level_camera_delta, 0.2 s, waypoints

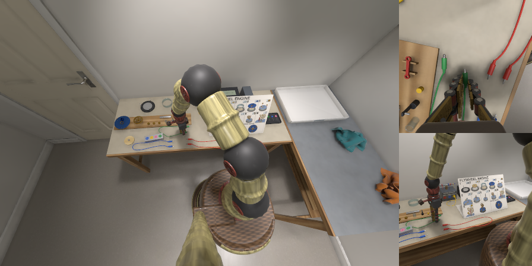R -120 898 463, -1 100 0, 33 1 -94, 10. Base. Camera 926, 0 89 45, 100 0 0

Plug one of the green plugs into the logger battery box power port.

R499477500500500500490 B500500500
